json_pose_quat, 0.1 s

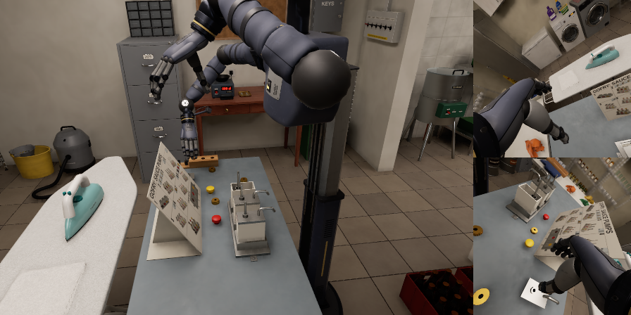R 369 -352 167, -1 1 -100, 10 100 1, 72, tips 15 3 125, 21 91 126, 4 90 126, -13 91 121, -27 93 108. L 441 218 611, 0 0 -100, -100 0 0, 96, tips 15 12 123, 21 -106 124, 4 -106 125, -13 -107 122, -28 -104 102. Base. Camera 499 959 807, -22 -86 -46, -97 26 -2
{"right": {"position": [0.369, -0.352, 0.167], "rotation": [0.003, -0.048, -0.999, -0.003], "gripper": 0.072, "thumb": [0.015, 0.003, 0.125], "index": [0.021, 0.091, 0.126], "middle": [0.004, 0.090, 0.126], "ring": [-0.013, 0.091, 0.121], "little": [-0.027, 0.093, 0.108]}, "left": {"position": [0.441, 0.218, 0.611], "rotation": [0.000, 0.707, -0.707, 0.000], "gripper": 0.096, "thumb": [0.015, 0.012, 0.123], "index": [0.021, -0.106, 0.124], "middle": [0.004, -0.106, 0.125], "ring": [-0.013, -0.107, 0.122], "little": [-0.028, -0.104, 0.102]}, "base": [0.000, 0.000, 0.000]}

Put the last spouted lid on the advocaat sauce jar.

{"right": {"position": [0.401, -0.381, 0.130], "rotation": [0.001, -0.057, -0.998, 0.000], "gripper": 0.073, "thumb": [0.015, 0.002, 0.125], "index": [0.022, 0.091, 0.125], "ring": [-0.013, 0.092, 0.121], "little": [-0.028, 0.093, 0.108]}, "left": {"rotation": [0.001, 0.707, -0.707, -0.001]}}
